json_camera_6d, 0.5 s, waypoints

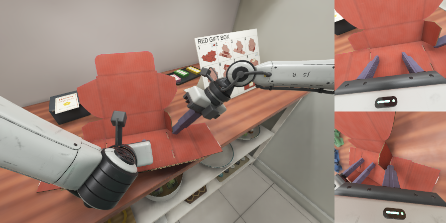R 30 64 478, -59 62 52, 78 27 57, 0. L -122 114 447, -16 9 98, 97 -14 17, 84. Base. Camera 393, 0 -77 -64
{"right": {"position": [0.030, 0.064, 0.478], "rotation": [-0.212, -0.741, 0.637, 0.779, 0.265, 0.567], "gripper": 0.000}, "left": {"position": [-0.122, 0.114, 0.447], "rotation": [-0.157, -0.986, 0.062, 0.975, -0.144, 0.171], "gripper": 0.084}, "base": [0.000, 0.000, 0.000]}

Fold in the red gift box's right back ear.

{"right": {"position": [-0.039, 0.065, 0.494], "rotation": [-0.216, -0.737, 0.641, 0.778, 0.266, 0.569], "gripper": 0.000}, "left": {"position": [-0.123, 0.124, 0.453], "rotation": [-0.163, -0.982, 0.092, 0.974, -0.145, 0.171], "gripper": 0.084}, "base": [0.000, 0.000, 0.000]}
